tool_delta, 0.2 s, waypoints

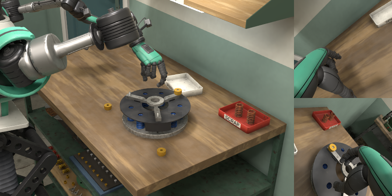R 20 670 1337, 0 100 -2, 80 -1 -61, 49, tips 15 14 125, 23 79 126, 6 79 125, -10 41 65, -21 39 58. L -193 650 1625, 1 100 0, -83 0 -55, 72, tips 16 13 123, 15 -106 124, 6 -43 74, -10 -40 66, -22 -39 59. Base. Camera 796, 0 48 87, 100 0 0

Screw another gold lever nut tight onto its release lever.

R478465500500499454501t500500500i500501500m500500500r500500501l500500500 L500500500500501500499t500500500i500500500m500500500r500500499l500500499
